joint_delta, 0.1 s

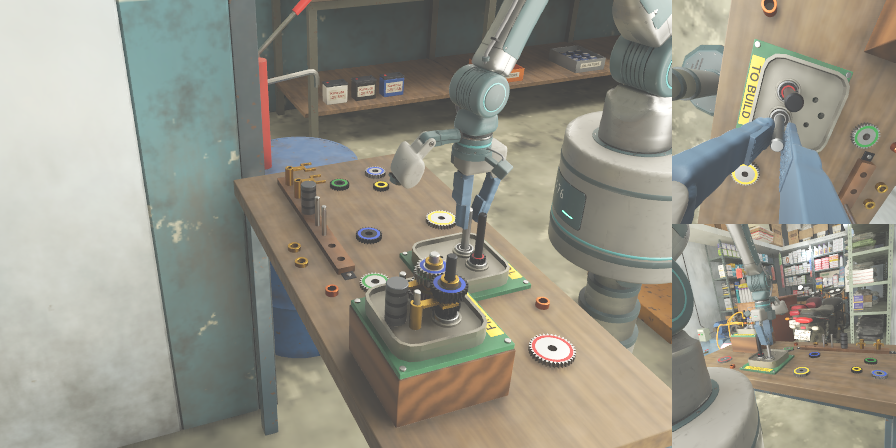R joints -25 31 118 0 31 102, 461 203 902, 1 1 -100, 97 23 1, 14. Torso joints 196. Base. Camera 846 1301 1567, -11 -85 -51, -99 13 0

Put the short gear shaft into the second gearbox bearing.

R502509501501490497486 B500500500
